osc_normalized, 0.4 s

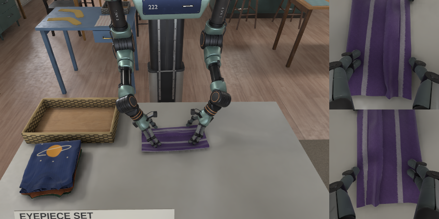R 293 -85 19, 5 52 -85, 100 0 6, 105, tips 0 -64 145, 12 58 147, -12 59 146. L 291 85 19, 5 -52 -85, -100 0 -5, 106, tips 0 64 145, 12 -58 147, -12 -60 146. Base. Camera 1075 -114 872, -75 7 -66, 9 100 0

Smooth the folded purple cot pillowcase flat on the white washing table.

[0.002, -0.001, 0.039, 0.000, 0.000, 0.000, -0.60, 0.000, 0.031, 0.008, 0.000, 0.000, 0.000, 0.000, 0.000, 0.000, -0.001, 0.002, 0.045, 0.000, 0.000, 0.000, -0.60, 0.000, -0.029, 0.010, 0.000, 0.000, 0.000, 0.000, 0.010, 0.004, 0.000, 0.000, 0.000]
